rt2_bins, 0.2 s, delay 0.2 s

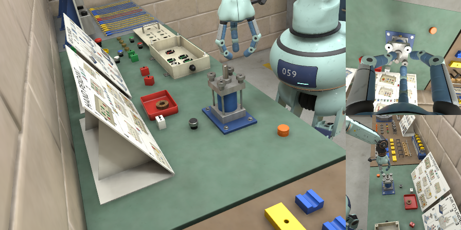R 413 -13 214, 0 0 -100, 72 69 0, 35, tips 0 -25 146, 22 12 146, -22 13 147. Base. Camera 1046 455 546, -52 -65 -55, -71 69 -15

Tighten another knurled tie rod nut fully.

0 129 132 120 128 128 158 193 128 128 128 128 128 128 128 128 128 128 128 128
